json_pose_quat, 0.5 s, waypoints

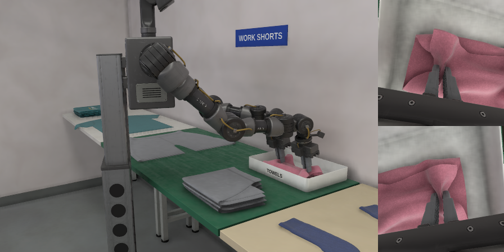R 693 -164 52, 20 9 -98, 37 -93 0, 9. L 635 -19 52, 21 8 -97, 37 -93 0, 9. Base. Camera 1 -1516 566, 13 97 -21, 99 -14 -3
{"right": {"position": [0.693, -0.164, 0.052], "rotation": [0.023, -0.976, -0.187, -0.109], "gripper": 0.009}, "left": {"position": [0.635, -0.019, 0.052], "rotation": [0.020, -0.976, -0.188, -0.111], "gripper": 0.009}, "base": [0.000, 0.000, 0.000]}

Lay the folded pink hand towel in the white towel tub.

{"right": {"position": [0.693, -0.165, 0.047], "rotation": [0.021, -0.976, -0.188, -0.109], "gripper": 0.006}, "left": {"position": [0.634, -0.019, 0.046], "rotation": [0.022, -0.975, -0.189, -0.111], "gripper": 0.006}}
